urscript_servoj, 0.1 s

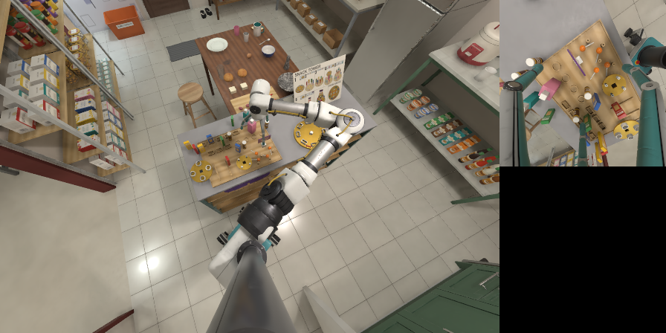R joints 42 105 -36 127 102 -88 -63, 354 -511 208, 0 0 -100, -1 100 0, 175, tips 0 -94 200, 82 47 200, -82 47 200. Torso joints 403. Base. Head -50 68. Camera 22 -55 1042, 24 -28 -93, -76 -65 0
servoj([0.7266, 1.8285, -0.6312, 2.2105, 1.7796, -1.5333, -1.1022])
rq_move(0)
set_thumb([0.000, -0.094, 0.200])
set_index([0.082, 0.047, 0.200])
set_middle([-0.082, 0.047, 0.200])
set_torso([0.403])
set_base([0.000, 0.000, 0.0000])
set_head([-0.8649, 1.1858])

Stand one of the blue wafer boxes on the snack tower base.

servoj([0.6962, 1.6892, -0.5650, 2.2339, 1.7137, -1.6108, -1.0423])
rq_move(30)
set_thumb([0.000, -0.083, 0.200])
set_index([0.071, 0.041, 0.200])
set_middle([-0.071, 0.041, 0.200])
set_head([-0.8639, 1.1859])
